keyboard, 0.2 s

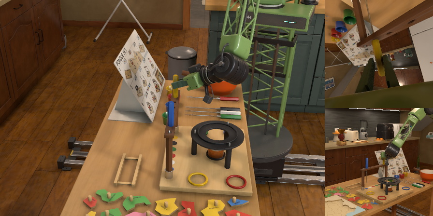R 46 638 1321, -71 48 51, -58 0 -81, 22. Base. Camera 885, 0 49 87, 100 0 0

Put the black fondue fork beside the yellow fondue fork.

> d7 r5 s5
